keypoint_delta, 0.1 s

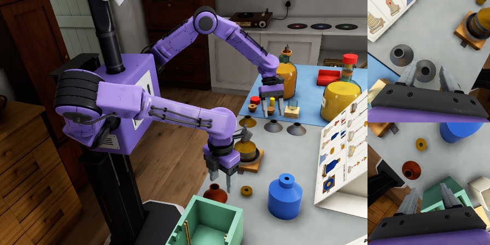R 47 619 601, 0 100 0, 65 0 -76, 57. L 312 693 1046, 2 84 -55, -100 -1 -5, 57. Base. Camera 768, -6 55 83, 99 11 0

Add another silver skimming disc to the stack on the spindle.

R500500500 L504507498501501499501500500 B500500500
